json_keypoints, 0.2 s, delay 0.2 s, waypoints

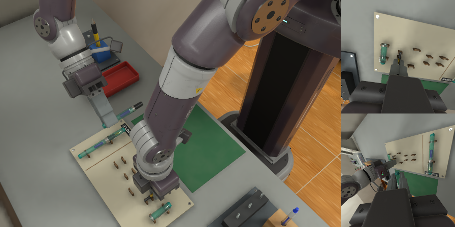R 507 -41 153, 1 68 -73, -2 -73 -68, 11. L 496 110 33, 0 0 -100, -1 -100 0, 5. Base. Camera 644 347 721, -36 -46 -81, -78 62 0
{"right": {"points": [506.4, -123.2, 240.4, 507.5, -30.0, 163.3, 506.9, -52.4, 142.3]}, "left": {"points": [495.8, 110.9, 152.9, 495.9, 98.1, 33.0, 496.1, 122.7, 32.9]}, "base": [0.0, 0.0, 0.000]}

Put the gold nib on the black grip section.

{"right": {"points": [505.9, -122.9, 239.9, 506.9, -33.4, 159.3, 506.5, -48.3, 145.3]}, "left": {"points": [491.3, 107.6, 167.9, 491.6, 96.9, 48.0, 491.9, 117.0, 47.9]}, "base": [0.0, 0.3, 0.000]}
